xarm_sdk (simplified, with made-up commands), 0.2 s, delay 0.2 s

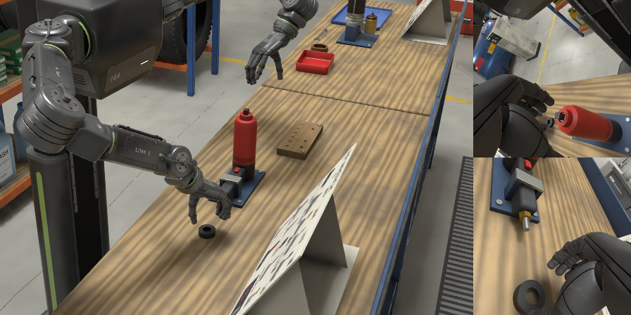R 420 -124 50, 0 -1 -100, 50 87 0, 52, tips 12 7 105, 17 72 105, 3 72 105, -10 72 102, -23 74 92. L 389 207 269, 16 -13 -98, 59 81 -1, 72, tips 13 3 105, 18 -82 105, 4 -82 105, -10 -82 102, -24 -81 89. Base. Camera 1070 -1224 920, -41 77 -49, 87 48 4
right.set_servo_cartesian([420.3, -124.0, 49.7, -179.7, 0.3, 150.1])
right.set_gripper_position(546)
right.move_thumb(12.5, 7.4, 104.6)
right.move_index(17.4, 71.6, 105.3)
right.move_middle(3.4, 71.9, 105.4)
right.move_ring(-10.3, 72.2, 102.1)
right.move_little(-23.2, 73.7, 91.6)
left.set_servo_cartesian([388.6, 206.9, 269.4, -179.1, 11.7, 144.3])
left.set_gripper_position(759)
left.move_thumb(13.0, 2.9, 104.6)
left.move_index(17.7, -81.8, 105.5)
left.move_middle(3.5, -81.6, 105.4)
left.move_ring(-10.2, -82.0, 101.9)
left.move_little(-23.5, -81.2, 89.3)
base.move(0.0, 0.0, 0.0)

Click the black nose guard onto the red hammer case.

right.set_servo_cartesian([420.4, -124.2, 50.0, -179.7, 0.3, 150.1])
right.set_gripper_position(548)
right.move_thumb(12.5, 7.9, 104.6)
right.move_index(17.4, 71.4, 105.4)
right.move_middle(3.3, 72.0, 105.3)
right.move_ring(-10.3, 72.1, 102.1)
left.set_servo_cartesian([391.0, 225.1, 272.2, -174.4, 9.5, 164.3])
left.set_gripper_position(762)
left.move_thumb(13.3, 3.6, 104.6)
left.move_index(17.3, -82.1, 105.5)
left.move_middle(3.5, -81.4, 105.4)
left.move_ring(-10.2, -82.2, 101.9)
left.move_little(-23.6, -81.8, 89.0)
base.move(0.1, 0.1, 0.0)
